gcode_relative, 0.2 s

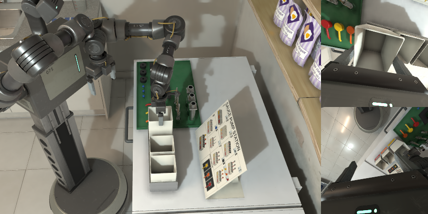R 313 49 542, 0 0 -100, 0 100 0, 110. L 450 264 233, 0 0 -100, 62 -79 0, 102. Base. Camera 1050 -587 1434, -39 55 -74, 82 58 0

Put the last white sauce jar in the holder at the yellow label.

T2 G91 G1 X1.3 Y1.2 Z-10.0 A0.0 B0.0 C0.0 S97.0
